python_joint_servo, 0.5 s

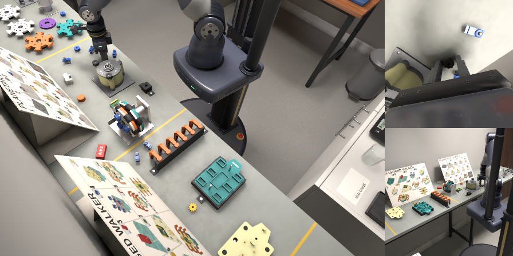R joints 36 41 97 0 42 -15, 402 -244 883, 0 0 -100, -35 -94 0, 36. Torso joints 528. Base. Camera 627 627 1669, -35 -41 -84, -81 58 6
arm.servo_j([0.621, 0.719, 1.688, -0.001, 0.738, -0.260])
arm.gripper.move(0.036)
torso.move(0.528)
base.move(0.000, 0.000, 0.000)

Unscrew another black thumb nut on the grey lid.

arm.servo_j([0.618, 0.668, 1.681, -0.001, 0.795, -0.246])
